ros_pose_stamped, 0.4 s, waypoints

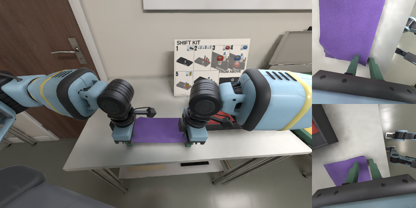R 448 -48 19, 0 0 -100, -97 -23 0, 30. L 398 163 19, 1 1 -100, -97 -23 -1, 30. Base. Head 14 43. Camera 226 20 391, 71 18 -68, 24 -97 0
right_pose: {position: {x: 0.4478, y: -0.0480, z: 0.0190}, orientation: {x: -0.784, y: 0.620, z: -0.002, w: 0.001}}
right_gripper: {position: 0.0298}
left_pose: {position: {x: 0.3976, y: 0.1633, z: 0.0191}, orientation: {x: -0.786, y: 0.618, z: 0.000, w: 0.005}}
left_gripper: {position: 0.0302}
base: {forward: 0.0000, left: 0.0000, turn_left: 0.000}
head: {pan: 0.244, tilt: 0.751}

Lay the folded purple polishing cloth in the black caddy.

right_pose: {position: {x: 0.4410, y: -0.0491, z: 0.0396}, orientation: {x: -0.786, y: 0.619, z: -0.003, w: 0.001}}
left_pose: {position: {x: 0.3915, y: 0.1613, z: 0.0395}, orientation: {x: -0.785, y: 0.620, z: 0.000, w: 0.005}}
base: {forward: -0.0001, left: 0.0000, turn_left: 0.000}
